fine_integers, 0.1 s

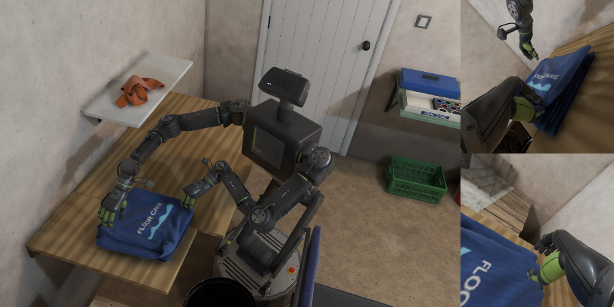R 695 -243 121, 20 5 -98, 91 36 21, 45, tips 15 17 124, 21 77 125, 4 77 126, -12 77 122, -27 79 109. L 409 -160 80, 38 -8 -92, -90 18 -39, 0, tips 15 -37 125, 22 -52 126, 3 -52 125, -13 -48 122, -28 -49 109. Base. Camera 1115 698 1327, -57 -51 -65, -71 70 7
69487,-24269,12082,16836,24739,2366,4455,1506,1742,12407,2074,7693,12524,406,7699,12552,-1234,7731,12159,-2721,7930,10884,40876,-16031,7967,-18112,22062,-4480,22,1523,-3671,12487,2161,-5196,12617,321,-5191,12549,-1292,-4762,12184,-2769,-4935,10939,0,0,0

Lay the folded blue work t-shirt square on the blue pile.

69047,-22356,10452,16654,25118,2433,4519,1517,1706,12408,2071,7712,12522,410,7715,12548,-1231,7758,12162,-2714,7955,10882,40848,-16042,7978,-18117,22061,-4475,0,2149,-8257,9724,1856,-2499,11191,501,-3864,11859,-1275,-4779,12203,-2761,-4931,10939,25,8,0
